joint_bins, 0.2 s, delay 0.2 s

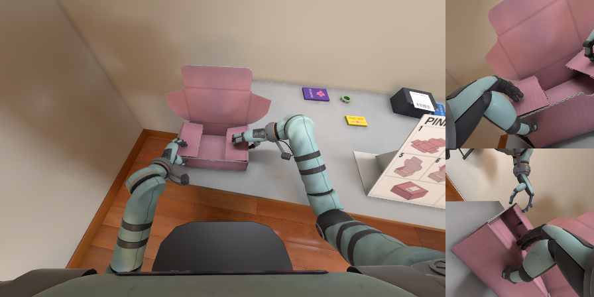R joints 23 15 -8 103 92 -98 -30, 451 -82 74, 18 28 -94, 9 95 30, 49, tips 13 9 105, 17 70 105, 3 71 105. L joints -7 5 -17 133 14 -69 48, 410 131 87, 38 -30 -87, -92 -14 -36, 49, tips 12 -8 104, 18 -69 105, 3 -70 105. Torso joints 251. Base. Head 0 52. Camera 123 -3 583, 53 0 -85, -1 -100 0

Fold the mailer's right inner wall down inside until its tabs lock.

125 125 119 136 98 127 126 152 128 129 128 128 127 128 128 128 128 128 128 128 128 128 128 128 143 128 128 128 128 128 128 128 128 128 128 128 128 128 128 128
